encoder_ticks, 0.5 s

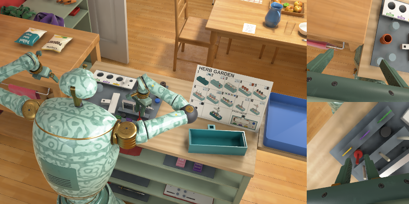R joints 109 54 -84 126 -111 114 -115, 404 -195 89, -15 9 -98, 49 87 0, 30. L joints 151 88 -88 144 154 -128 103, 361 332 226, 44 0 -90, 0 -100 0, 110. Torso joints 189. Base. Camera -709 -620 1391, 67 21 -72, 31 -95 2
3292,2665,1090,3486,785,3349,742,30,3770,3052,1049,3684,3795,595,3220,110,189,0,0,2048

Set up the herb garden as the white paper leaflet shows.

3292,2666,1090,3486,785,3349,741,0,3770,3052,1049,3685,3795,595,3220,110,189,0,0,2048
